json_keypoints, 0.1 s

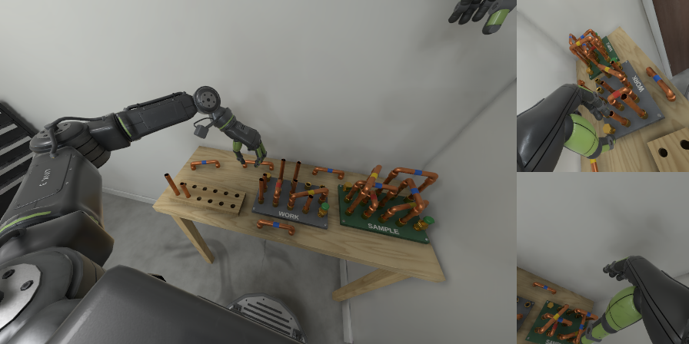R 551 -181 522, 0 0 -100, 100 -4 0, 96, tips 15 -12 123, 21 106 124, 4 106 125, -13 107 122, -28 104 102. L 480 186 160, 1 -4 -100, -17 98 -5, 30, tips 15 -24 124, 23 -69 125, 6 -70 125, -10 -40 66, -21 -40 59. Base. Camera 99 26 558, 64 22 -74, 32 -95 0
{"right": {"points": [551.9, -180.4, 641.9, 493.4, -178.5, 522.2, 609.3, -182.8, 521.7], "thumb": [15.0, -12.0, 123.1], "index": [21.1, 105.6, 124.2], "middle": [4.0, 106.3, 125.3], "ring": [-12.5, 106.7, 121.6], "little": [-28.2, 104.4, 102.2]}, "left": {"points": [479.2, 191.1, 279.7, 475.8, 210.6, 158.6, 484.3, 160.9, 160.9], "thumb": [14.7, -24.1, 124.2], "index": [23.5, -69.2, 125.5], "middle": [6.4, -69.8, 125.1], "ring": [-9.8, -40.3, 65.9], "little": [-21.1, -39.6, 58.9]}, "base": [0.0, 0.0, 0.000]}

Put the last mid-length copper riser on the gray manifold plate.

{"right": {"points": [551.7, -180.3, 642.2, 493.2, -178.5, 522.5, 609.1, -182.8, 521.9]}, "left": {"points": [456.9, 235.7, 272.8, 455.8, 256.6, 152.0, 457.7, 206.1, 153.8], "thumb": [14.7, -23.7, 124.4], "index": [23.4, -69.1, 125.4], "middle": [6.4, -69.9, 125.2], "ring": [-9.8, -39.8, 65.8], "little": [-21.2, -38.6, 59.8]}}
